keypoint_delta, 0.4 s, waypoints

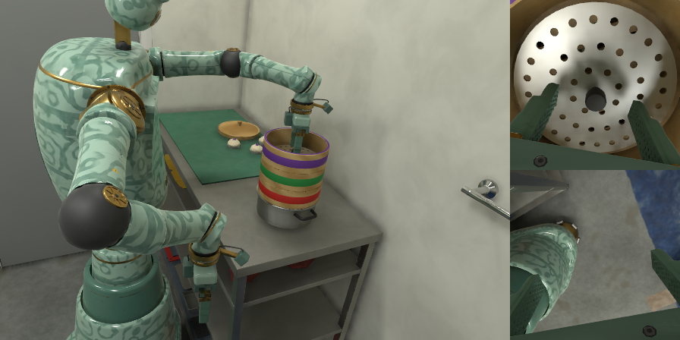R -55 686 626, -1 100 -1, 19 0 -98, 110. L 174 475 1053, 1 100 0, 1 0 -100, 72. Base. Camera 1579, 5 47 88, 99 -10 0

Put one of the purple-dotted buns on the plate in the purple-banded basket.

R498500499503500502501501502 L460440540500500500500500500 B500499500
